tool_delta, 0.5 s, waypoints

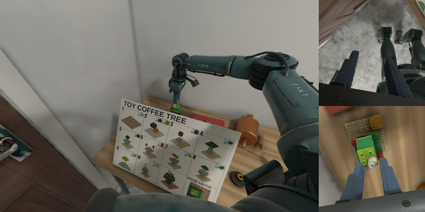R 92 401 522, 0 100 0, -45 0 -89, 26. L -355 76 37, 0 100 0, 97 -1 23, 42. Base. Camera 552, 0 65 76, 100 0 0

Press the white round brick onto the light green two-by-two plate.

R567507437500500500551 L500500500 B500500500
